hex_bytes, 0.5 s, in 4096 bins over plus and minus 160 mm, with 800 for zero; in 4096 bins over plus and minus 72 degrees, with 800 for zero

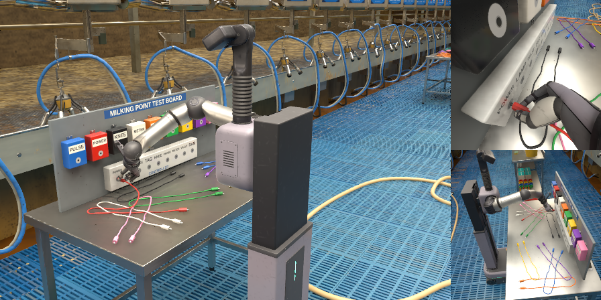R -424 657 1711, -69 71 14, 55 40 73, 2, tips 13 30 104, 13 51 105, 5 38 52, -8 37 47. Base. Camera 1530, 0 30 95, 100 0 0

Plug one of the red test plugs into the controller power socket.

8677D6839800800800FFF8058337E68057E17E4800800800800800800800800800
